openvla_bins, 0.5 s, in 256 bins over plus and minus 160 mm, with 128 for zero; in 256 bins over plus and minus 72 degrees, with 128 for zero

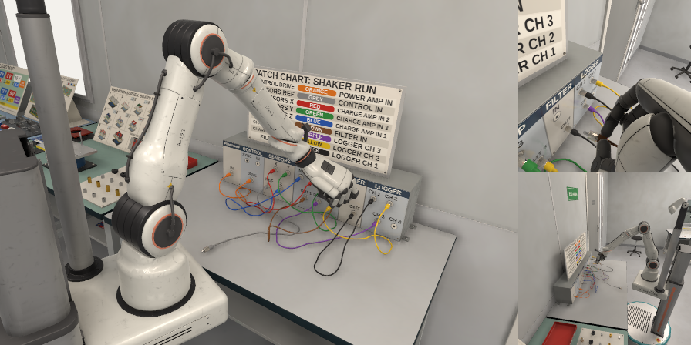R 244 90 1212, 16 69 70, 89 21 -41, 0, tips 25 53 154, 27 80 156, 9 64 89, -14 61 79, -31 59 72. Base. Camera 705, 3 -91 -41

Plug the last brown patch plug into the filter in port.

134 137 134 125 141 134 0 128 128 128 128 128 128 128 128 128 128 128 128 128 128 128 128 128 128
